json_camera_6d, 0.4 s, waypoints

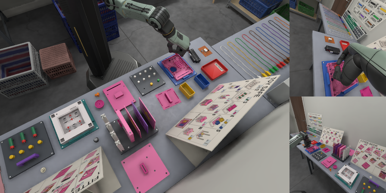R 183 -244 918, -3 44 90, 99 13 -3, 0, tips 22 42 129, 25 66 131, 8 54 76, -13 51 67. Base. Camera 770, 1 -45 -89
{"arm": {"position": [0.183, -0.244, 0.918], "rotation": [0.128, -0.888, 0.441, 0.991, 0.126, -0.032], "gripper": 0.000, "thumb": [0.022, 0.042, 0.129], "index": [0.025, 0.066, 0.131], "middle": [0.008, 0.054, 0.076], "ring": [-0.013, 0.051, 0.067]}, "base": [0.000, 0.000, 0.000]}

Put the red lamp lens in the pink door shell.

{"arm": {"position": [0.184, -0.240, 0.925], "rotation": [0.133, -0.887, 0.442, 0.991, 0.126, -0.045], "gripper": 0.000, "thumb": [0.023, 0.049, 0.125], "index": [0.026, 0.060, 0.128], "middle": [0.008, 0.054, 0.076], "ring": [-0.013, 0.051, 0.068]}, "base": [0.000, 0.000, 0.000]}
